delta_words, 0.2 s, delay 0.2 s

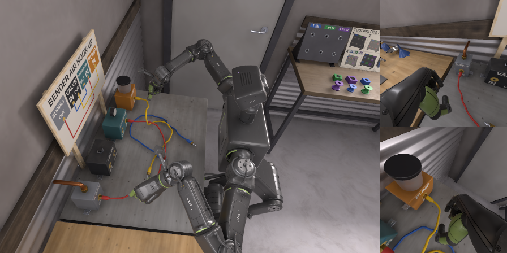R -152 924 971, -30 90 -31, -7 31 95, 20, tips 17 23 106, 17 71 107, 6 44 74, -10 40 66, -22 39 59. L -113 859 391, -28 90 33, 76 0 65, 12, tips 17 -27 107, 17 -66 108, 6 -44 74, -10 -40 66, -22 -39 60. Base. Camera 1911, 7 76 64, 100 -9 0

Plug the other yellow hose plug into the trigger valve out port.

R right 15 near 105 tipaway 4 ccw 20 tipleft 3 close 1t500500500i500500500m500500500r500500500l501500501 L left 1 down 1 near 1 tipaway 0 open 1t500500500i500500500m500500500r500500500l501500499 B500500500
